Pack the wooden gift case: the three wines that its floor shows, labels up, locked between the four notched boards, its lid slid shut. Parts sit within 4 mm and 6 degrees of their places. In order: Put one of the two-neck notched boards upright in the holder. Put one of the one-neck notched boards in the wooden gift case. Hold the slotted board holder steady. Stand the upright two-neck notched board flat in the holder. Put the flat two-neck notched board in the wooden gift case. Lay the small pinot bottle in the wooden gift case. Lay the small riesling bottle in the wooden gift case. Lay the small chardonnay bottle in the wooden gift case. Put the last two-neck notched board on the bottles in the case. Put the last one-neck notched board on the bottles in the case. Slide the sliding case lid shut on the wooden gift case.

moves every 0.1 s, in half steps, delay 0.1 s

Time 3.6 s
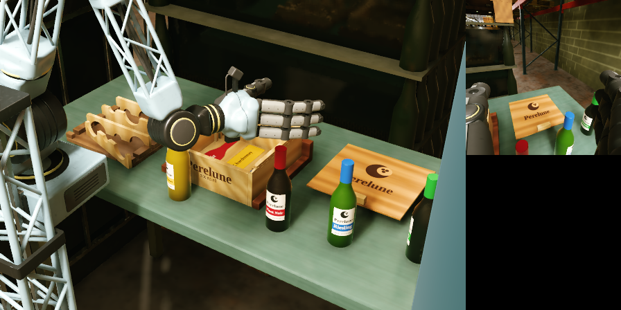C533 R529670568584507553553502415153t500408676i530590678m500590678r470590678e421560543

hold
R500492500t500503500i500497500m500497500r500497500
R500482500t500507500i500493500m500493500r500493500
R499480502t500510500i500490500m500490500r500490500
Rt500510499i500490499m500490499r500490499
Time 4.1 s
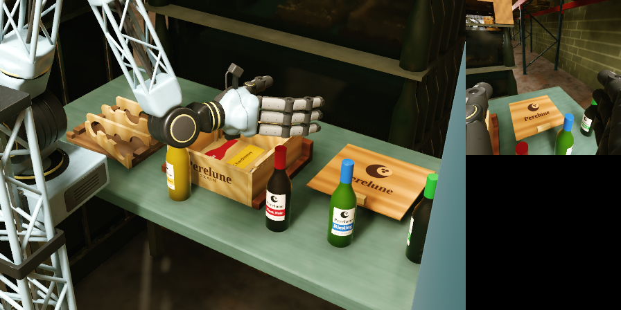C533 R529667568584507553553502415149t500413677i530585679m500585679r470585679e419559544

Rt500509499i500490499m500490499r500490499
Rt500508500i500490500m500490500r500490500
R498500499t500507500i500489500m500489500r500489500
Rt500507500i500489500m500489500r500489500
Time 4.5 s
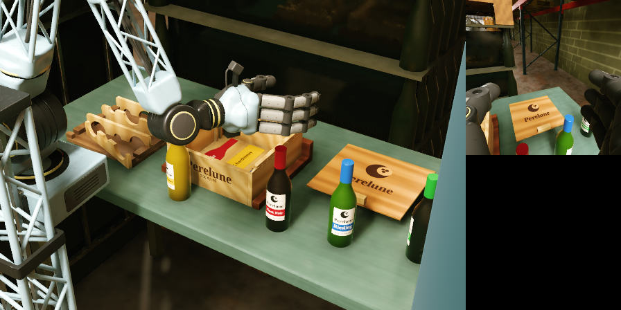C533 R529667568584507553553502415126t500423676i530572678m500572678r470572678e418559545

Rt500507500i500489500m500489500r500489500
Rt500507499i500489500m500489500r500489500
Rt500508499i500488500m500488500r500488500 B498500500
Rt500509499i500488500m500488500r500488500 B490500500
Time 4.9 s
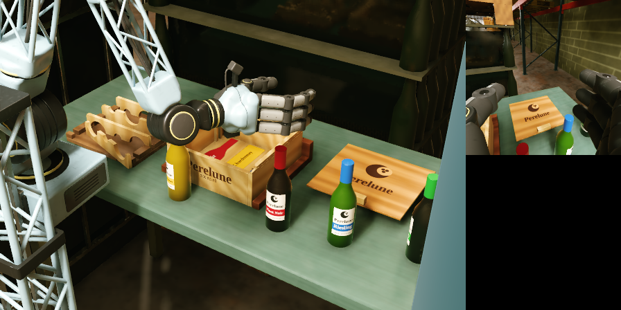C533 R529667568584507553553502415104t500431676i530558678m500558678r470558678e418559545

Rt500510500i500488500m500488500r500488500 B478500500
Rt500510500i500489500m500489500r500489500 B465500500
Rt500510500i500488500m500488500r500488500 B455500499
Rt500510500i500488500m500488500r500488500 B446500499
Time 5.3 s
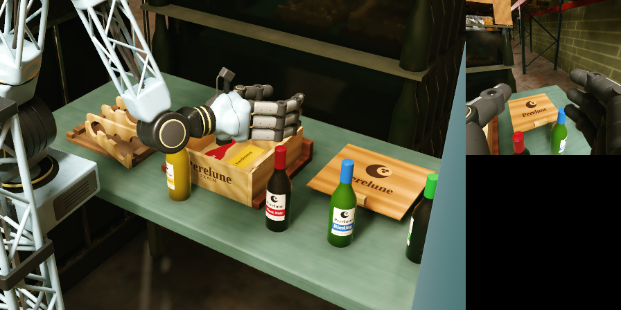C533 R524667558584507553553502415080t500442676i530544678m500544678r470544678e414559537

Rt500510500i500489500m500489500r500489500 B440500499
Rt500511500i500495500m500495500r500495500 B436500500
Rt500512500i500496500m500496500r500496500 B435500499
Rt500512500 B436500499
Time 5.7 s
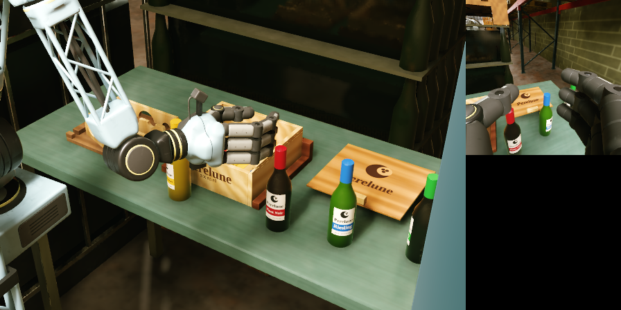C533 R511667535584507553553502415058t500453676i530534678m500534678r470534678e401559515

Rt500512500 B440500499
Rt500503500i500497500m500497500r500497500 B447500500
Ri500499500m500499500r500499500 B456500500
Rt500502500 B466500500
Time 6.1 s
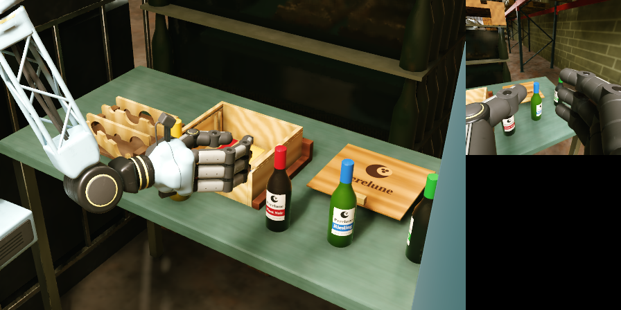C533 R498667513584507553553502415045t500463676i530531678m500531678r470531678e388559493

Rt500504500i500499500m500499500r500499500 B478500500
Rt500511498i500495499m500495499r500495499 B490500500
Rt500502500i500501500m500501500r500501500
hold
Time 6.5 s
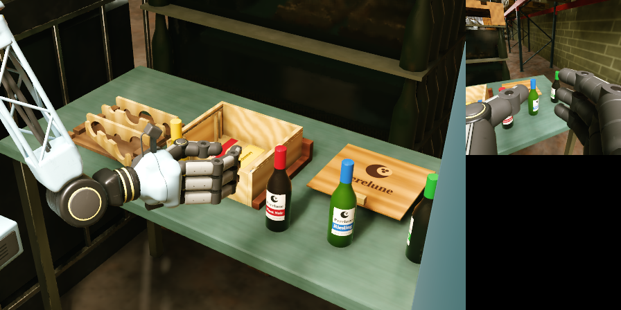C533 R494667506584507553553502415037t500468675i530528678m500528678r470528678e383559484

Rt500498501
hold
hold
R501500520496494505500
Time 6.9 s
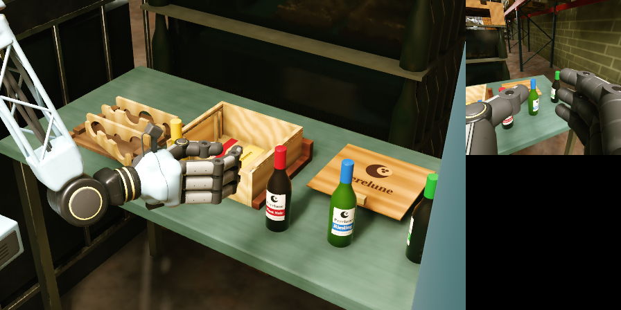C533 R494667506584507553553502415041t500467676i530531678m500531678r470531678e383559484

R502498539492490510500
R502496565487484516500
R502498582484478519500
R500498592479476520500
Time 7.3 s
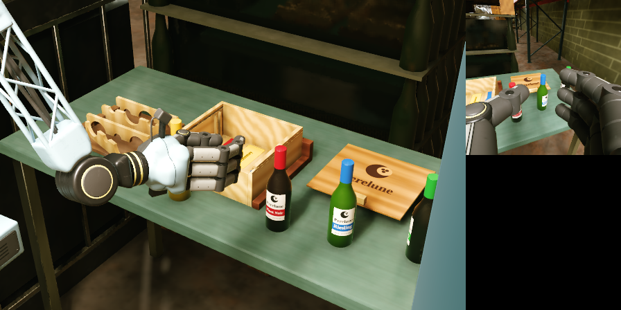C533 R495667517578518560561501421042t500467676i530531678m500531678r470531678e379557488

R496502597477476519500
R492504602476474516500
R489508603473474513500
R486512604472474510500
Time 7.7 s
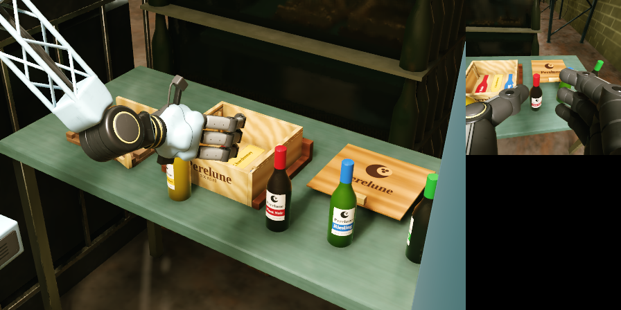C533 R493668539562538569575498434042t500467676i530531678m500531678r470531678e372556495

R483512607472474506500
R479514606473474504500
R478518605473474504500
R476522604471476502500
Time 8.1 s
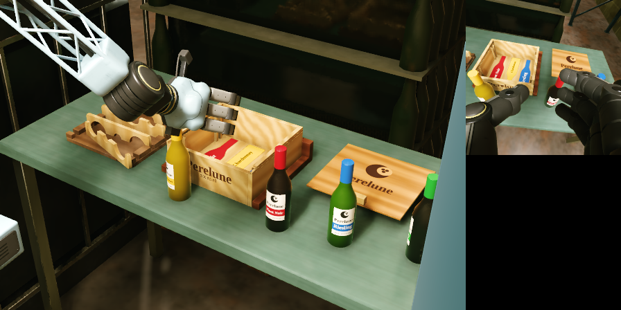C533 R489672562547555569586489451042t500467676i530531678m500531678r470531678e371555499

R474524604472476500500
R472526603473476498500
R473528601475476499500
R472528592477478499500
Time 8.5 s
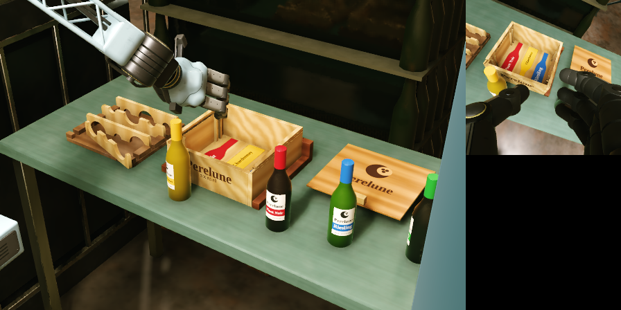C533 R484677581536567565593481468042t500467676i530531678m500531678r470531678e376556502

R473526584477480497500
R473524578480480496500e536510523
R474526576482482497500e538512524
R473528573481482499500e540514529
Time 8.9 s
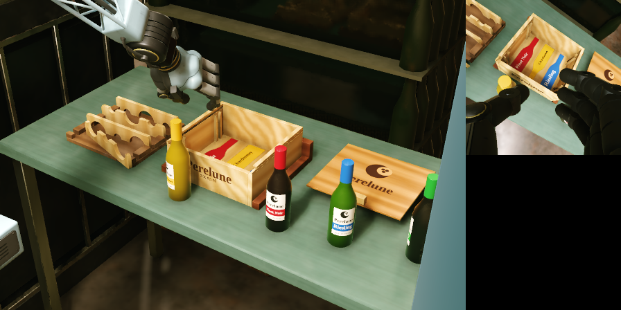C533 R478683600528577558596476486042t500467676i530531678m500531678r470531678e383558507

R472530575481480499500e540514535
R470532576482480497500e541518542
R467538582482480497500e543522549
R463542588479476498500e549526556
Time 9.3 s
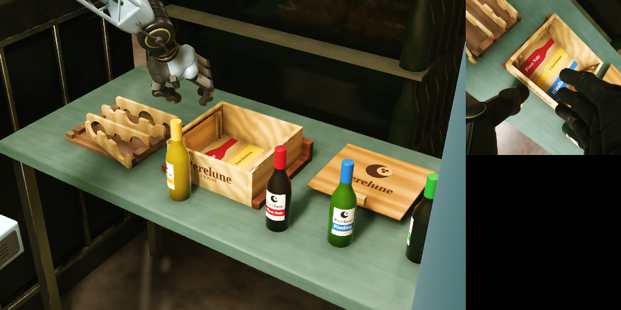C533 R471691619520585549596473506042t500467676i530531678m500531678r470531678e392561515

R462544590479476498500e548530564
R465544587482476497500e538532571
R464544585484476498500e532536577
R462548586483474500500
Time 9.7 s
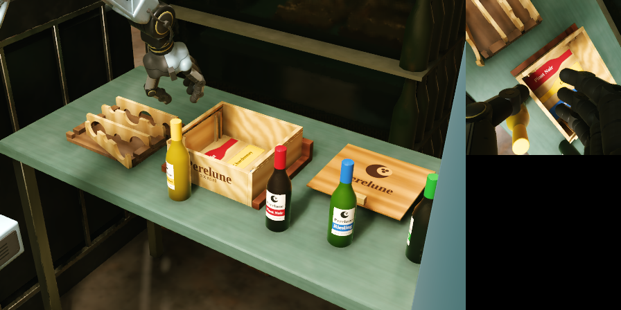C533 R462701638514591539593475527042t500467676i530531678m500531678r470531678e402568529

R460552585483474500500
R459556587485472500500
R458556584485472500500
R459560583487472501500
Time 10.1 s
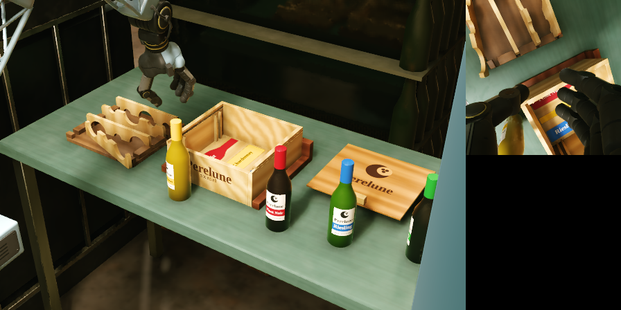C533 R453712656506596529585480549042t500467676i530531678m500531678r470531678e409578547

R457562582488470502500
R457562580490470503500
R458562578490470503500
R460564574493470502500
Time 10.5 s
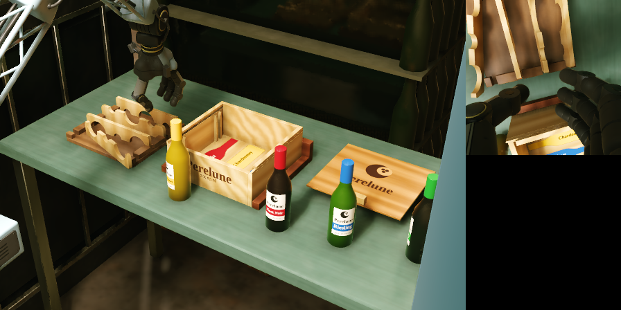C533 R444726673499598520572487568042t500467676i530531678m500531678r470531678e414592564

R463560567495472502500
R471546551497478503500e516560545
R480530535497486501500e512542529
R490514515500494500500e506518513
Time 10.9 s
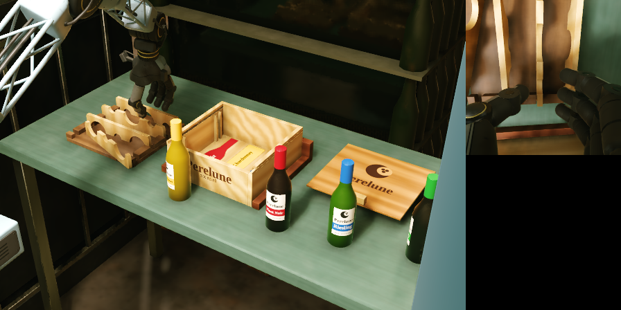C533 R436738686494599515559492581042t500467676i530531678m500531678r470531678e418607578

hold
R501500498
hold
R500500500
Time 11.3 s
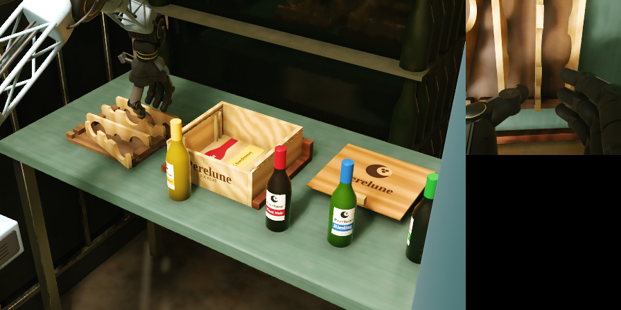C533 R436739687493599515557492582042t500467676i530531678m500531678r470531678e419609580

hold
hold
R500498500
hold
hold
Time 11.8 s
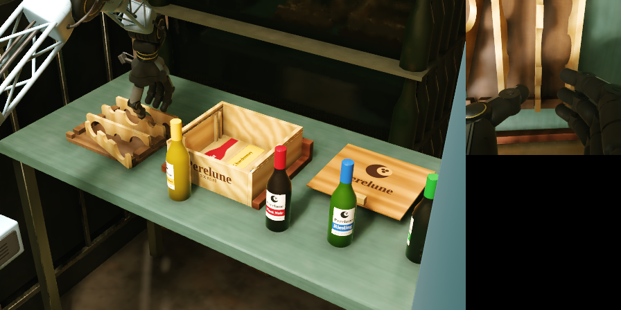C533 R436739687493599515557491582042t500467676i530531678m500531678r470531678e419609580

hold
R497530497500498500500t500503500i500498500m500498500r500498500
R495558491498496499500t500505500i500495500m500495500r500495500
R496564494t500505500
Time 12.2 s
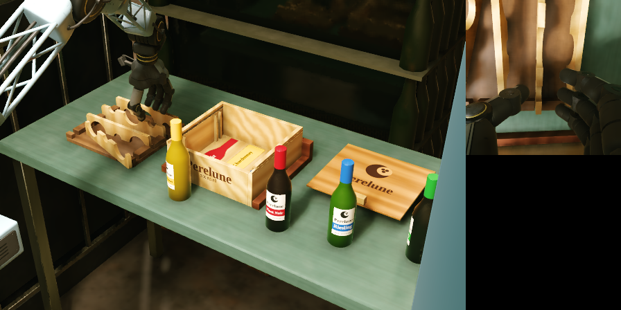C533 R435743686493599515556492582040t500468676i530530678m500530678r470530678e419610580

R499548497500500500500t500505500i500495500m500495500r500495500
R501532498t500505500i500495500m500495500r500495500
R501522498t500505500i500495500m500495500r500495500
Rt500505500i500495500m500495500r500495500
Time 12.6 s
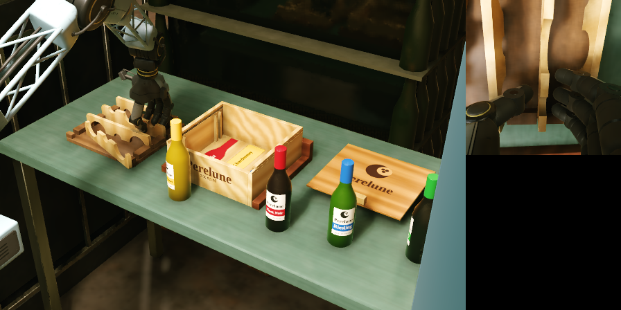C533 R435752686493599514556492582028t500474676i530524678m500524678r470524678e420615583

Rt500505500i500495500m500495500r500495500
Rt500505500i500495500m500495500r500495500
R500500500t500505500i500495500m500495500r500495500
Rt500505500i500495500m500495500r500495500
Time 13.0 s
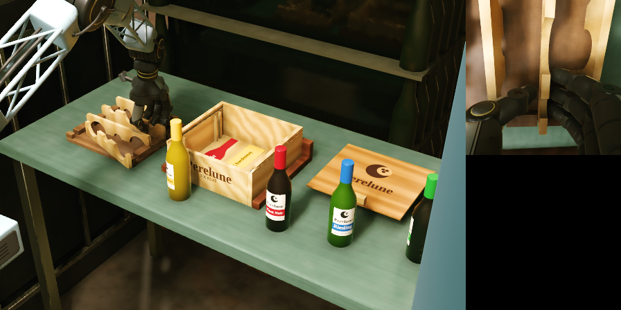C533 R435753686493599514556492582016t500479676i530518678m500518678r470518678e420616584

Rt500505500i500495500m500495500r500495500
Rt500505500i500495500m500495500r500495500
Rt500501500i500499500m500495500r500495500
Rt500504498i500499499m500499499r500499499
Rt500510496i500496498m500497498r500497498
